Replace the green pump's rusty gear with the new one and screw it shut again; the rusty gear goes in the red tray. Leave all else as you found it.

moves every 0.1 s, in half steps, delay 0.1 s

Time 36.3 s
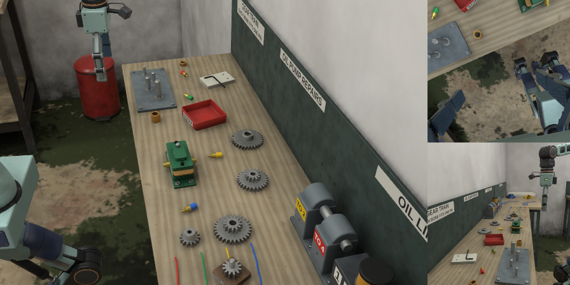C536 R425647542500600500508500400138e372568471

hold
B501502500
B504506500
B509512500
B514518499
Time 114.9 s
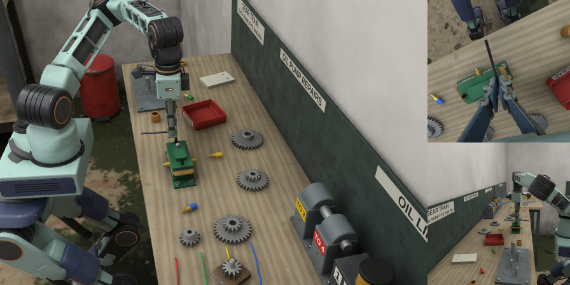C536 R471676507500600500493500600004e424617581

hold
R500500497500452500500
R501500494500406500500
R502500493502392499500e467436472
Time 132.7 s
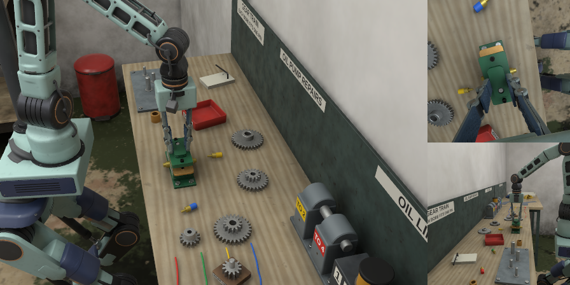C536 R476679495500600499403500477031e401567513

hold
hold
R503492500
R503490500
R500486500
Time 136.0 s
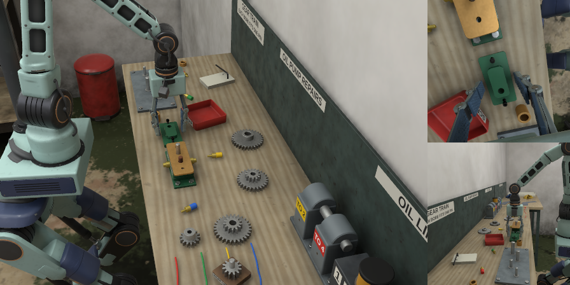C536 R468692535500600500403499477066e401568519

R498476501
R499454498
R502438489
R505434476
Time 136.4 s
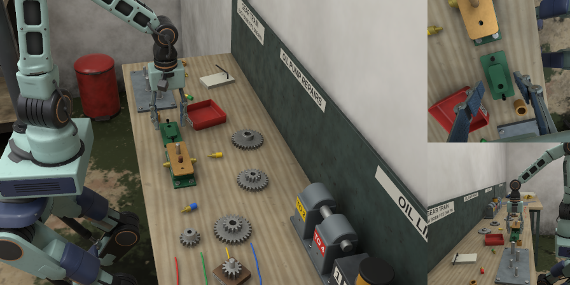C536 R467685534500600500403500477066e399567513

R513442450
R519458426
R524478405
R526494395
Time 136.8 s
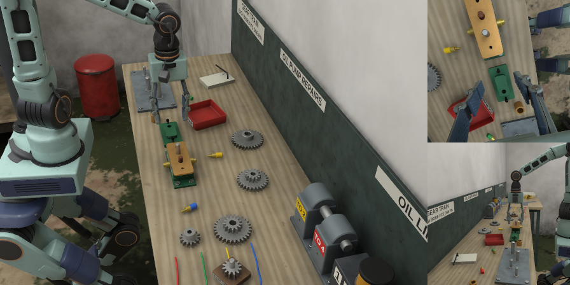C536 R471674521500600500403500477066e395567499

R525500396499500498500
R524502405e510500513
R519506428e516500528
R512510456
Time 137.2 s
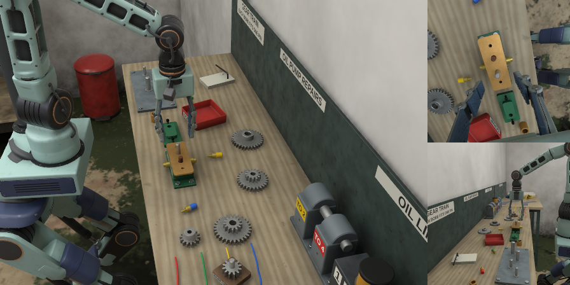C536 R475674499500600501403500477066e395567499

R507506480
hold
hold
R500500500
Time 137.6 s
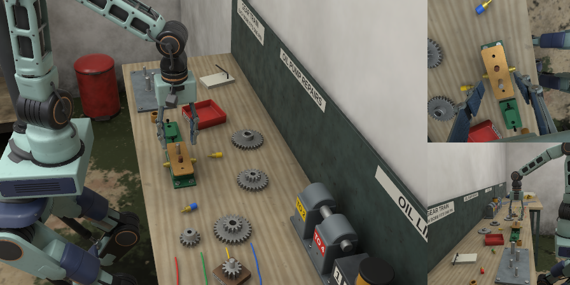C536 R477675495500600500403500477066e398567504

R500504500500500500497
R500518500500500500497
R500532500500500500497
R500538500
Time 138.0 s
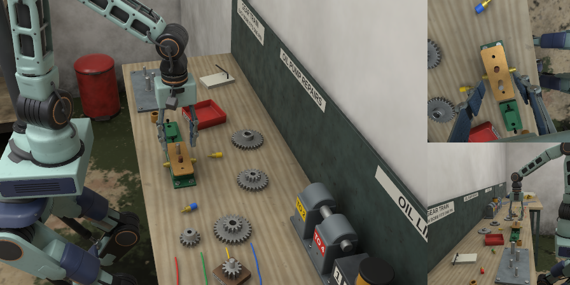C536 R476678495500600500403500477063e399567507

R502540499
R502534499
R500524500
hold
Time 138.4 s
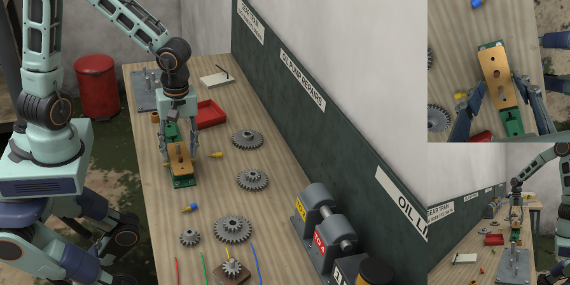C536 R477685495500600500403500477063e406568518

R500502500
hold
hold
R500500500498500501479
hold
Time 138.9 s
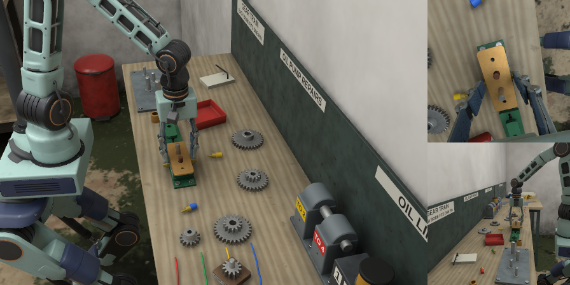C536 R477686495500600500403500477063e406569519

R501500502500500500500
hold
hold
hold
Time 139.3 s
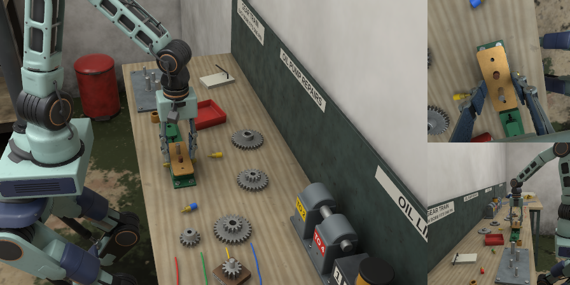C536 R477686495500600499403499477053e407569520

R500488500
R500468500
R500450500
R498442501
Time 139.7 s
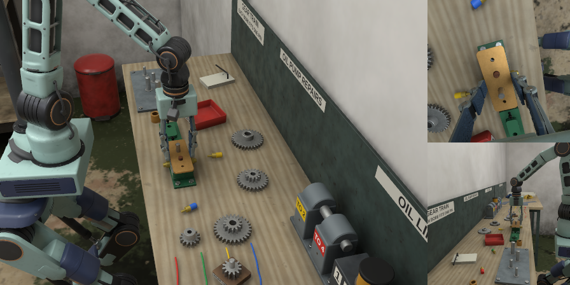C536 R477683495500600499403500477053e404568517

R510446487500502500500
R530454467500506500500
R550468453500510500500
R560486440500514500500
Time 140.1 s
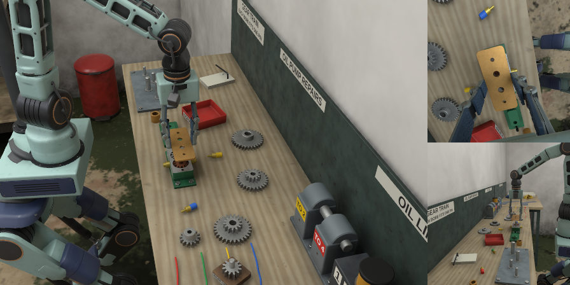C536 R479672492500600500402500479053e401567511

R564502432500516500500
R567518430499516498500
R564532432499518498500
R551556444499518498500
